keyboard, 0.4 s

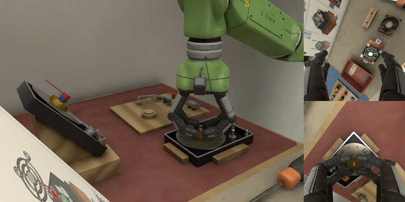R 87 245 439, 0 100 0, -98 0 22, 6, tips 18 -11 130, 18 11 131, -18 10 131, -18 -10 130. L 309 126 113, -39 90 -20, 47 38 79, 126, tips 18 74 147, 18 -74 147, -18 -74 147, -18 74 147. Camera 273, -1 37 93, 100 3 0

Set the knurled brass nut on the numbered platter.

R> s1 q7 z8 thumb 0 -9 2 index 0 13 3 middle 0 12 2 ring 0 -12 2
